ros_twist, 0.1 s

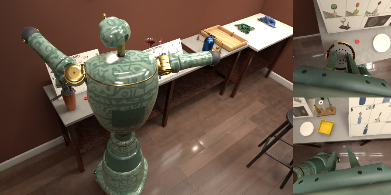R 332 -355 234, 43 25 -87, 50 -87 -1, 34. L 322 328 195, 34 -2 -94, -5 -100 0, 30. Base. Camera -942 174 1289, 68 -23 -69, -27 -96 6

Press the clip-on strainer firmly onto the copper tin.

right_twist: {linear: {x: 0.000, y: 0.000, z: 0.000}, angular: {x: 0.00, y: 0.00, z: 0.00}}
right_gripper: {position: 0.034}
left_twist: {linear: {x: 0.003, y: -0.001, z: -0.011}, angular: {x: 0.00, y: 0.00, z: 0.00}}
left_gripper: {position: 0.030}
cmd_vel: {linear: {x: 0.000, y: 0.000}, angular: {z: 0.00}}
